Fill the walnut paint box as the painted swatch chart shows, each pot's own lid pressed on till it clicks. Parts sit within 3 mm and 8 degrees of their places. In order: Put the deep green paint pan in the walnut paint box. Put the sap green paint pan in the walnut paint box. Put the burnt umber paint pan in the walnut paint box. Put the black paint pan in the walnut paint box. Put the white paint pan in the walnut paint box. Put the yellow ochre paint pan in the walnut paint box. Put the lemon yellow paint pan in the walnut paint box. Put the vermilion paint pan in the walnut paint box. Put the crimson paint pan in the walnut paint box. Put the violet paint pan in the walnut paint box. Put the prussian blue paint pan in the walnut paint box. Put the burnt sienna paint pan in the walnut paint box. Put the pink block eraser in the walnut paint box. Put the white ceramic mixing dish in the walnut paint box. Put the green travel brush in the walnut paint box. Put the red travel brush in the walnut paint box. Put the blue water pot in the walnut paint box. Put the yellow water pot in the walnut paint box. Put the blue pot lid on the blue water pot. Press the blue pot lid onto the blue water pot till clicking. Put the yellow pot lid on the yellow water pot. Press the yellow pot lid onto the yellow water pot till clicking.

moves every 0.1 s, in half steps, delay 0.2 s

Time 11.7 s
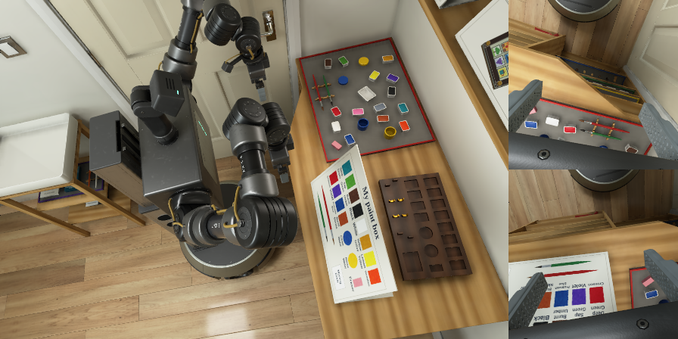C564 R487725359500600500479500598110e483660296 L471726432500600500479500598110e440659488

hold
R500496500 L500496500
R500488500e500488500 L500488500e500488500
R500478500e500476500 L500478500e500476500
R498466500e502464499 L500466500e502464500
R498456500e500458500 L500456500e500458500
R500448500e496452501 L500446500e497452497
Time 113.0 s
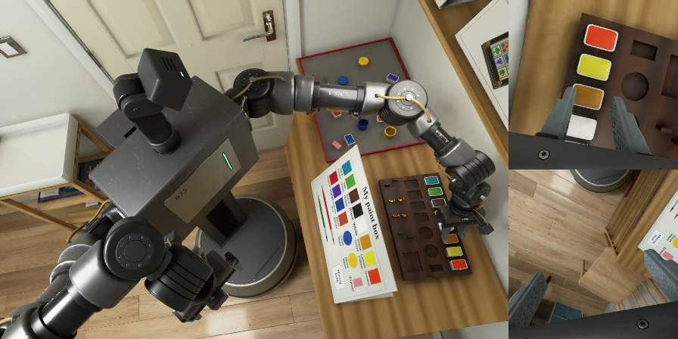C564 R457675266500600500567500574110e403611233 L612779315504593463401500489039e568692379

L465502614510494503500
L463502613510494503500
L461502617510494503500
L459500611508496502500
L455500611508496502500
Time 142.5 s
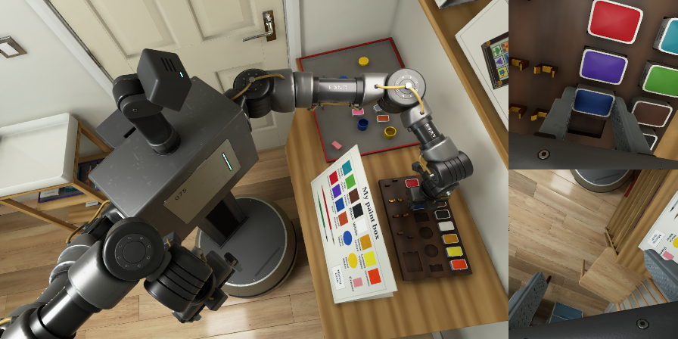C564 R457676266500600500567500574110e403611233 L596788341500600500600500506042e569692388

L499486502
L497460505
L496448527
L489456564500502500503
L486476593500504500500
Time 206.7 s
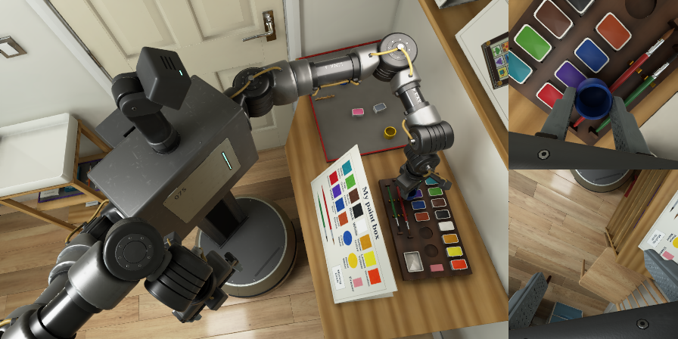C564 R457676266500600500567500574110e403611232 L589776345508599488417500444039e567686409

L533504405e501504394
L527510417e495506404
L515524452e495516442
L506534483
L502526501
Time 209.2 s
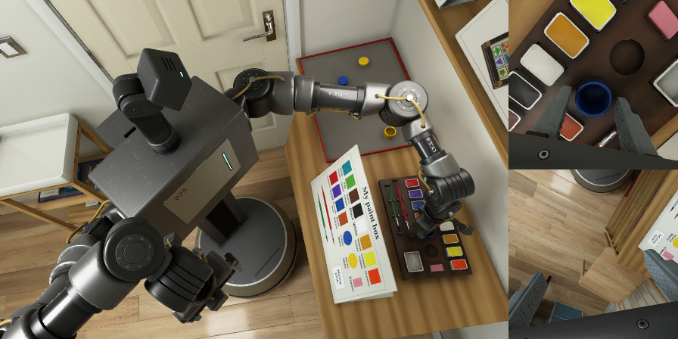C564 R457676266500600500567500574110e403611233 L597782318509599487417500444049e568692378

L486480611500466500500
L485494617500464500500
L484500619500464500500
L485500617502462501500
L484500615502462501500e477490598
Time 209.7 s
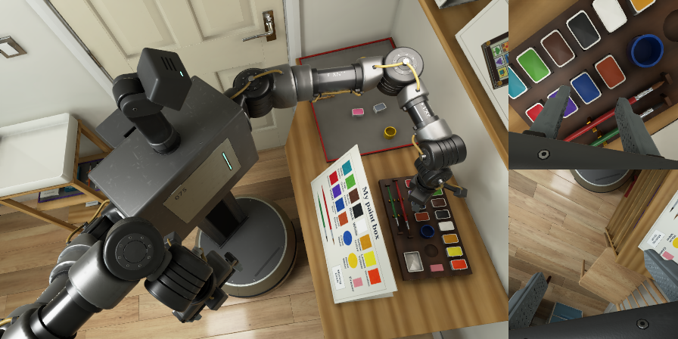C564 R457676266500600500567500574110e403611233 L595776342512599490435500424052e568687400

L483500616502462501500
L484500619500464500500
L485500617499464502500
L484500619500462500500
L483500618500462500500
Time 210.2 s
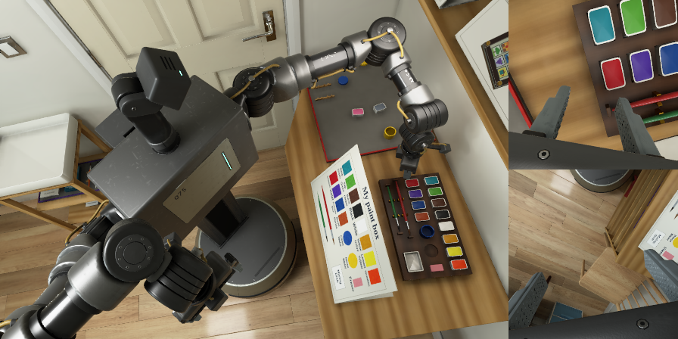C564 R457676266500600500567500574110e403611232 L591776372514599495463500407052e562686426

L482500616500464500500
L484498615500464500500
L486498607502466501500
L488502592502470501500
L491516560500480500500
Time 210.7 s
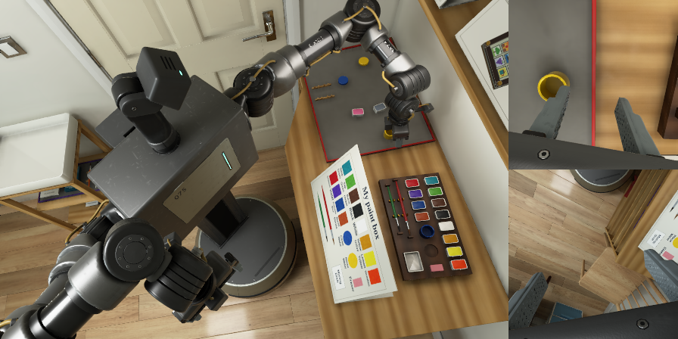C564 R457676266500600500567500574110e403611232 L587775402515599499495500400052e549684449

L496526527
L499520506
hold
L500500500
hold
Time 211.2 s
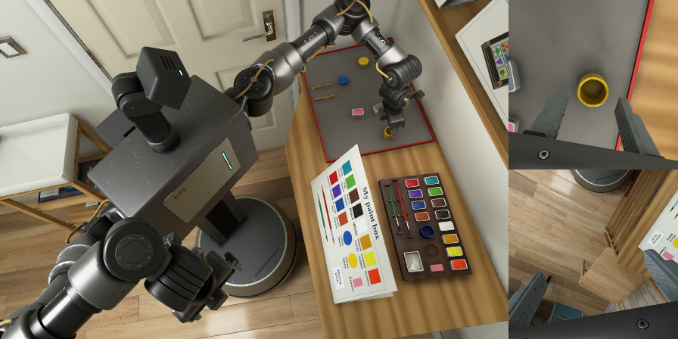C564 R457676266500600500567500574110e403611232 L585779413515599501507500400052e543684456

hold
hold
L501520498
L501538498500498500500
L500544500
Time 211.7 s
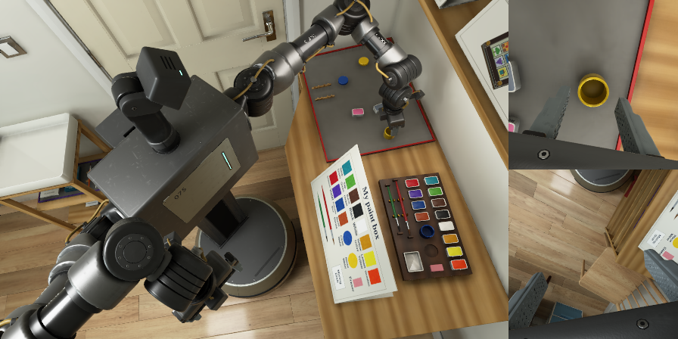C564 R457676266500600500567500574110e403611232 L585779413515599501506500400052e542684456

L500536500
L500520500500500500500
L498508499
hold
L500500500500500500495
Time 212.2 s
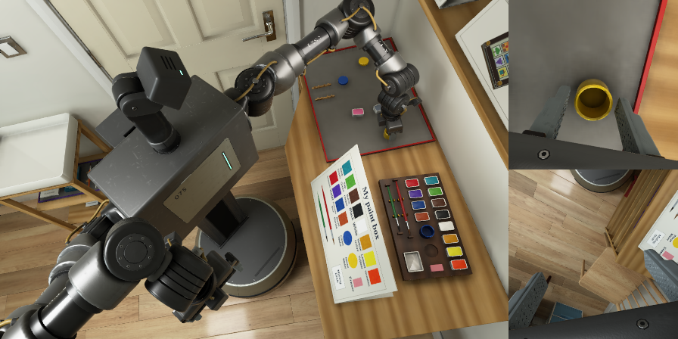C564 R457676266500600500567500574110e403611232 L585788413515599501507500400052e545686453

hold
L500500500
L498500499500500500495
hold
L499498502500500500495
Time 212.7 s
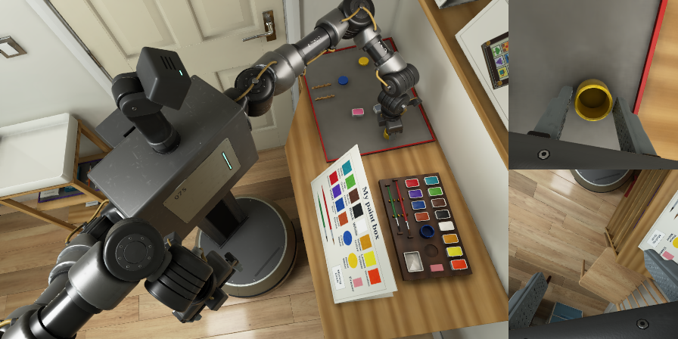C564 R457676266500600500567500574110e403611232 L585788412515599501507500400042e545686453

hold
L500500500500500500495
hold
L500500500500500500495
hold
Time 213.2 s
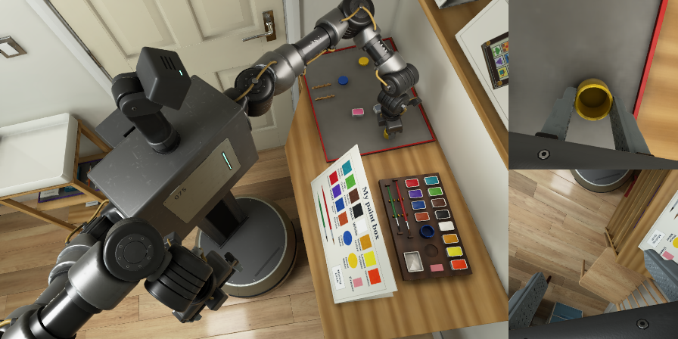C564 R457676266500600500567500574110e403611232 L585788412515599501507500400039e545686453

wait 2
L499472497
L501446489500502500500
L505430462500510500500
L507436435502518501500
L512458406502526501500
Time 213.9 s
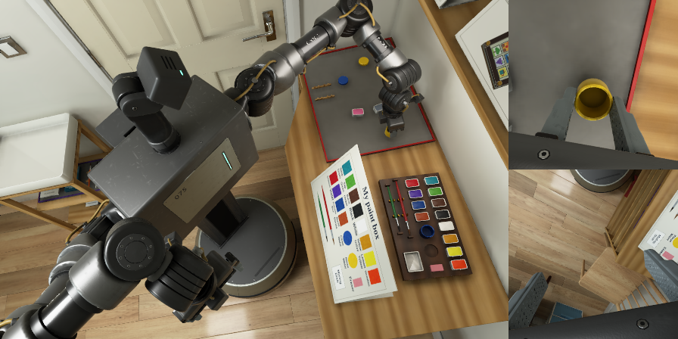C564 R457676266500600500567500574110e403611232 L585781411515599501506500400039e544684455

L516482390500530500500e556502430
L517496384500532500500
L515498387500532500500
L512502388500532500500
L513500386498532499500
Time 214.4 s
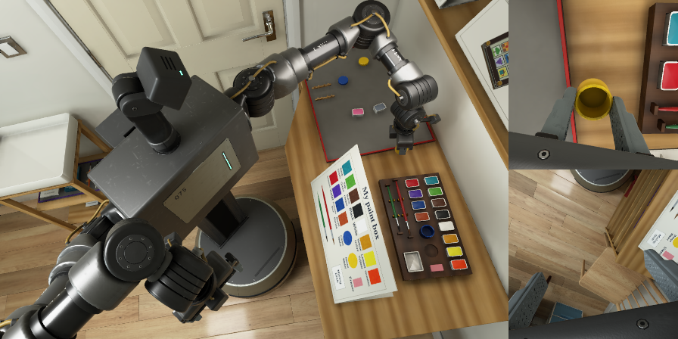C564 R457676266500600500567500574110e403611232 L589774386515599498482501402039e554684442

L513500386498530499500
L514500384500530500500
L515500387500532500500
L515500387500532500500e523498402
L513500386500532500500e518496400
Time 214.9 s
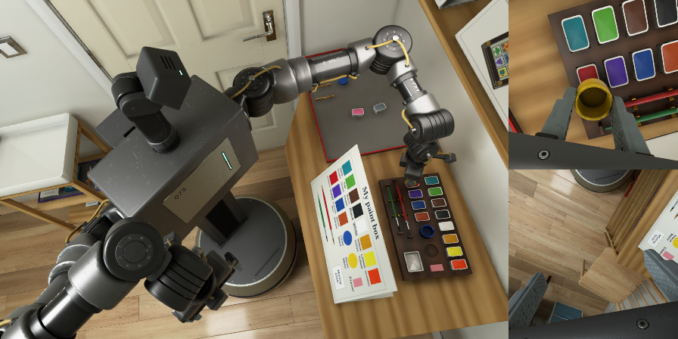C564 R457676266500600500567500574110e403611232 L592774357513599494456501410039e565686418

L512498388500530500500e512498397
L515498387498530499500e508500393
L516498385498532499500
L513502386500532500500
L512504393500530500500
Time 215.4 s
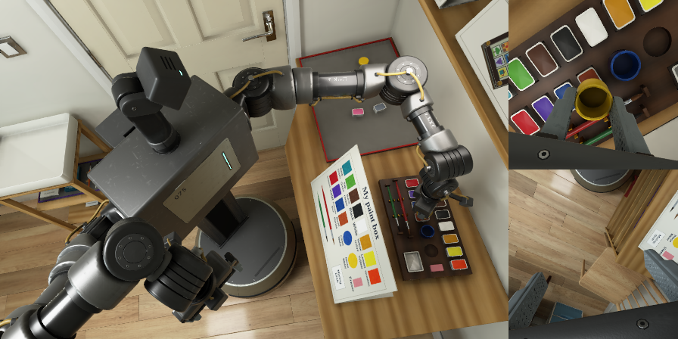C564 R457675266500600500567500574110e403611233 L596774328511599490433500426039e569686392

L511510403498526499500
L508522424499520497500
L505534458501512498500
L503536486
L502526501
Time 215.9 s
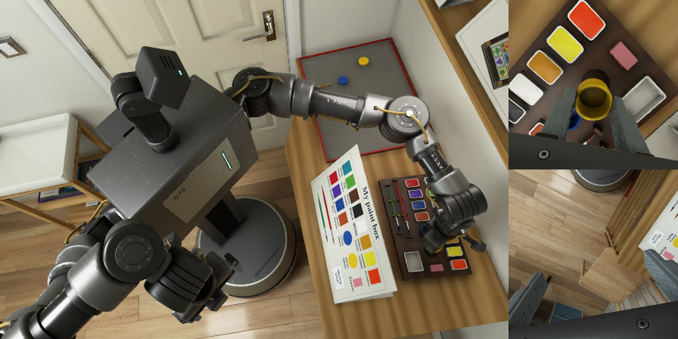C564 R457676266500600500567500574110e403610232 L599777304508599488418500443039e565688364

L501510503498500499500
hold
hold
L498498499
hold
